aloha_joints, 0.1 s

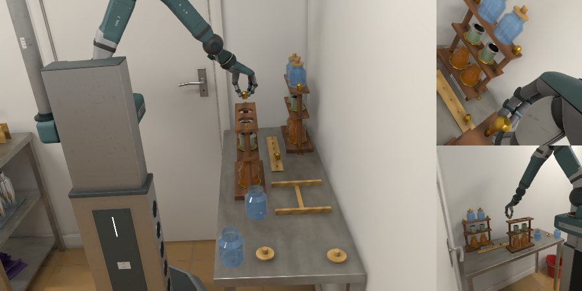R joints 72 21 124 -1 0, 232 -475 333, 0 1 -100, 31 -95 -1, 16, tips 15 31 124, 24 63 126, 6 61 125. Torso joints 781. Base. Camera -1290 -473 847, 90 7 -43, 4 -100 -9
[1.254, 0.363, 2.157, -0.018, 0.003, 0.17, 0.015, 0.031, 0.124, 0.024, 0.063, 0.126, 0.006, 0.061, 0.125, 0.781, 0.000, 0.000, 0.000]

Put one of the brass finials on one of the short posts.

[1.260, 0.380, 2.165, -0.050, 0.092, 0.01, 0.016, 0.042, 0.121, 0.022, 0.055, 0.123, 0.006, 0.057, 0.123, 0.781, 0.000, 0.000, 0.000]
